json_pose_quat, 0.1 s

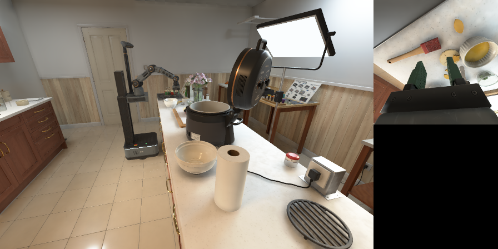R 555 -270 105, 0 1 -100, 95 -30 0, 46. Base. Camera 204 -2320 545, 21 89 -40, 97 -24 -1
{"arm": {"position": [0.555, -0.270, 0.105], "rotation": [0.003, -0.806, -0.591, -0.003], "gripper": 0.046}, "base": [0.000, 0.000, 0.000]}

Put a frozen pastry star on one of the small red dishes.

{"arm": {"position": [0.555, -0.322, 0.092], "rotation": [-0.002, -0.796, -0.605, -0.002]}}
